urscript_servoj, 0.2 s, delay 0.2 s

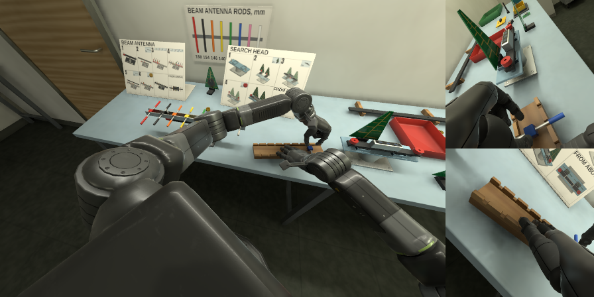R joints 62 13 -77 94 -138 67 -146, 457 85 3, -3 -3 -100, 72 69 -4, 32, tips 56 104 75, 27 145 95, 4 157 97, -18 146 96, -40 123 85. L joints 62 25 -53 73 71 -61 -10, 600 76 60, -3 -15 -99, -70 71 -9, 13, tips 14 -27 124, 15 -66 126, 7 -43 74, -10 -40 66, -21 -40 59. Torso joints 297. Base. Head 45 50. Camera 64 54 541, 42 45 -79, 70 -71 -3
servoj([1.0861, 0.2330, -1.3504, 1.6333, -2.4064, 1.1673, -2.5426]) # right
rq_move(169) # right
set_thumb([0.056, 0.104, 0.075]) # right
set_index([0.027, 0.145, 0.095]) # right
set_middle([0.004, 0.157, 0.097]) # right
set_ring([-0.018, 0.146, 0.096]) # right
set_little([-0.040, 0.123, 0.085]) # right
servoj([1.0770, 0.4370, -0.9238, 1.2709, 1.2317, -1.0688, -0.1817]) # left
rq_move(221) # left
set_thumb([0.014, -0.027, 0.124]) # left
set_index([0.015, -0.066, 0.126]) # left
set_middle([0.007, -0.043, 0.074]) # left
set_ring([-0.010, -0.040, 0.066]) # left
set_little([-0.021, -0.040, 0.059]) # left
set_torso([0.297])
set_base([0.000, 0.000, 0.0000])
set_head([0.7800, 0.8803])

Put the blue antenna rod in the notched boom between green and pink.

servoj([1.0777, 0.2212, -1.3652, 1.5954, -2.3960, 1.1590, -2.5565]) # right
rq_move(207) # right
set_thumb([0.056, 0.104, 0.074]) # right
set_index([0.027, 0.145, 0.097]) # right
set_middle([0.004, 0.153, 0.103]) # right
set_ring([-0.018, 0.144, 0.099]) # right
servoj([1.0790, 0.4349, -0.9232, 1.2642, 1.2342, -1.0689, -0.1865]) # left
rq_move(219) # left
set_thumb([0.015, -0.027, 0.124]) # left
set_index([0.015, -0.066, 0.125]) # left
set_base([0.000, 0.000, 0.0001])
